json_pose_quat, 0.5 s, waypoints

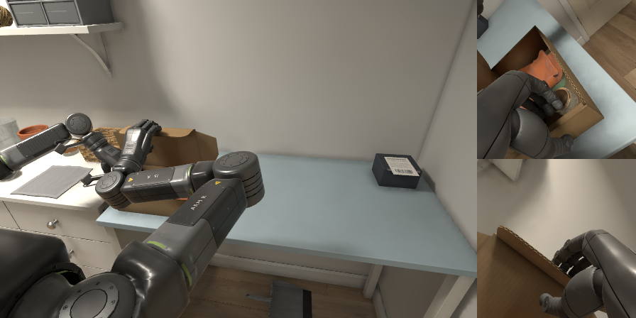R 585 11 230, 94 0 -34, 34 9 94, 35, tips 16 21 124, 21 72 125, 4 71 125, -13 73 122, -27 74 109. L 545 123 74, 0 0 -100, 8 100 0, 36, tips 15 -21 125, 21 -73 126, 3 -72 125, -12 -73 122, -28 -75 110. Base. Camera -64 -411 567, 84 19 -50, 20 -98 -4
{"right": {"position": [0.585, 0.011, 0.230], "rotation": [0.422, 0.553, 0.604, 0.389], "gripper": 0.035, "thumb": [0.016, 0.021, 0.124], "index": [0.021, 0.072, 0.125], "middle": [0.004, 0.071, 0.125], "ring": [-0.013, 0.073, 0.122], "little": [-0.027, 0.074, 0.109]}, "left": {"position": [0.545, 0.123, 0.074], "rotation": [0.001, 0.041, 0.999, -0.001], "gripper": 0.036, "thumb": [0.015, -0.021, 0.125], "index": [0.021, -0.073, 0.126], "middle": [0.003, -0.072, 0.125], "ring": [-0.012, -0.073, 0.122], "little": [-0.028, -0.075, 0.110]}, "base": [0.000, 0.000, 0.000]}

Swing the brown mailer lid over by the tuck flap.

{"right": {"position": [0.564, -0.035, 0.260], "rotation": [0.384, 0.573, 0.611, 0.388], "gripper": 0.033, "index": [0.021, 0.070, 0.125], "middle": [0.004, 0.072, 0.125], "little": [-0.027, 0.075, 0.109]}, "left": {"position": [0.561, 0.147, 0.154], "rotation": [-0.032, -0.066, 0.996, -0.046], "index": [0.021, -0.072, 0.126], "middle": [0.004, -0.072, 0.125], "ring": [-0.012, -0.072, 0.122], "little": [-0.027, -0.075, 0.110]}, "base": [0.000, -0.001, 0.000]}
